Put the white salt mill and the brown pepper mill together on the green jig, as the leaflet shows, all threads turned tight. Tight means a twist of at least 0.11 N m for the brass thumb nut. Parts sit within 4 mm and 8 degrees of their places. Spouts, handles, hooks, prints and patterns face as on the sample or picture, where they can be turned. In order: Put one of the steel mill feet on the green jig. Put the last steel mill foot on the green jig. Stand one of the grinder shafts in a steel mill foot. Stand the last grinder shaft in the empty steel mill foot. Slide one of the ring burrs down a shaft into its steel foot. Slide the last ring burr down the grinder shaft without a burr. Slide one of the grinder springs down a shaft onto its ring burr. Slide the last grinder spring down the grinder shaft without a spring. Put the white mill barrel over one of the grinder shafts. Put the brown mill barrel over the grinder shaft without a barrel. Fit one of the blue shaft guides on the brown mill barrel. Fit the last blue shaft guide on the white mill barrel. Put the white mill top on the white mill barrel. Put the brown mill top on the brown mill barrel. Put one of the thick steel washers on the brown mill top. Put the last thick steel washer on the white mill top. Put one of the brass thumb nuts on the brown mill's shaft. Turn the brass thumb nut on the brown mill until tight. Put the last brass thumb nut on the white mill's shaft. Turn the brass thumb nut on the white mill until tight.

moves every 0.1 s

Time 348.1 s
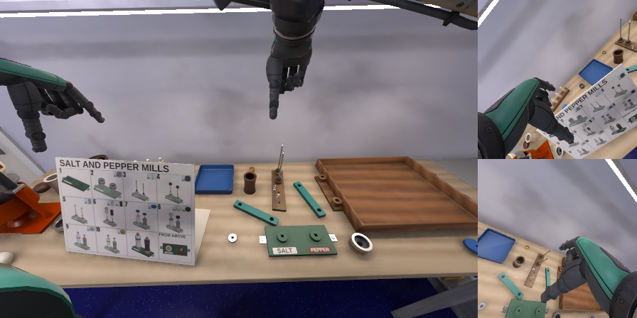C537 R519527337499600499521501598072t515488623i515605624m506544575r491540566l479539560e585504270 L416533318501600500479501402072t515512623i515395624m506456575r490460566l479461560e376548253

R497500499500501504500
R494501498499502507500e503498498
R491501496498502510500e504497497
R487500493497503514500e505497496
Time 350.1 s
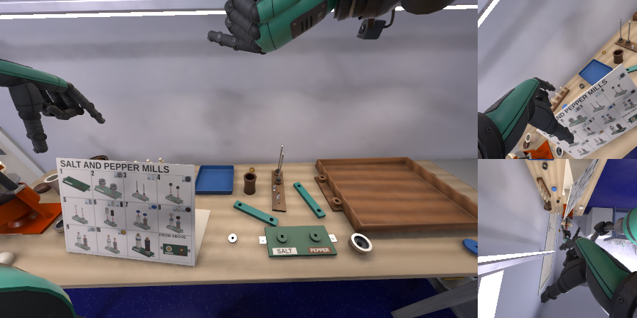C537 R501483328436457564432571480072t515488623i515605624m506544575r491540566l479539560e609501247 L416533319501600500479501402072t515512623i515395624m506456575r490460566l479461560e376549253

R549483521447521557500e516506478
R555494521447520558500e514507479
R558505518448520559500e514507478
R559514513450521561500e513508478
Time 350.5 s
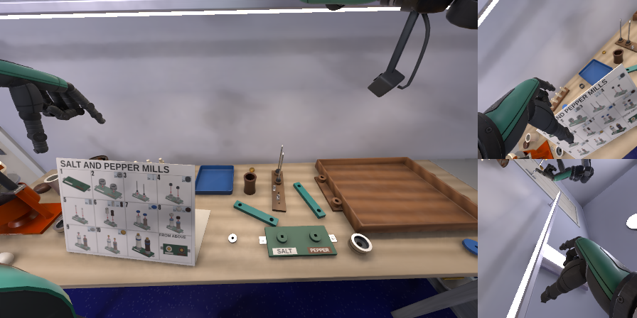C537 R525481338487494599404477486072t515488623i515605624m506544575r491540566l479539560e615503237 L416533319501600500479501402072t515512623i515395624m506456575r490460566l479461560e376549253

R559522507455522559500e512509478
R556519499463523553500e512510478
R551513489470522543500e510511480
R545513480474521534500e510512479
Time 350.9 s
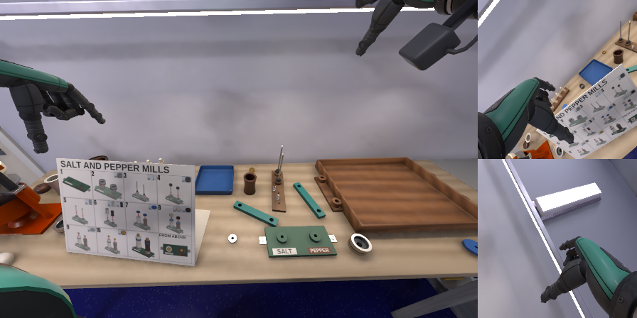C537 R547491339501543590445425537072t515488623i515605624m506544575r491540566l479539560e620508228 L416533319501600500479501402072t515512623i515395624m506456575r490460566l479461560e376549253

R538518474475519528500e508512481
R531522469475517525500e507511481
R524525465474514522500e506511482
R518526462474512518500e505510484
